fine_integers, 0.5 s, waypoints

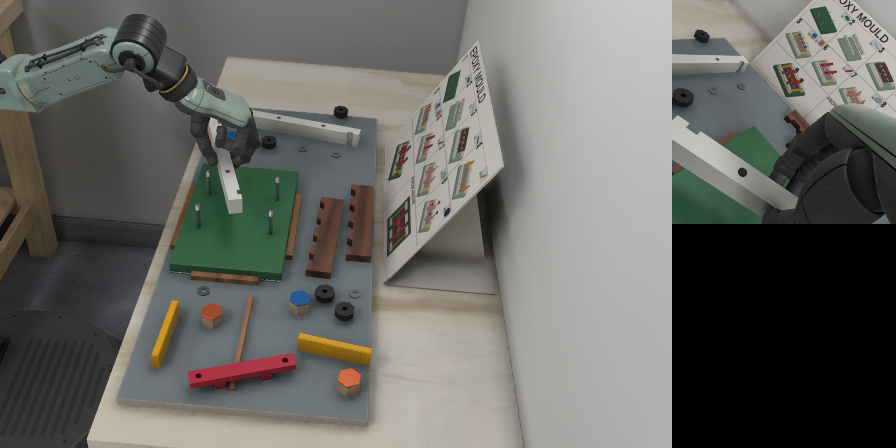R 531 -53 131, 0 0 -100, 97 25 0, 18, tips 20 38 149, 31 74 150, 8 75 150, -14 51 68. Base. Camera 681 -1146 892, 4 77 -64, 100 0 7
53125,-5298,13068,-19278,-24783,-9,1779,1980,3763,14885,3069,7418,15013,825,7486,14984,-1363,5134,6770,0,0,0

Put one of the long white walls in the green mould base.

49735,-9295,12707,-23002,-21324,104,308,2082,4922,14543,2972,6762,14827,793,6931,14778,-1360,5095,6791,11,0,0
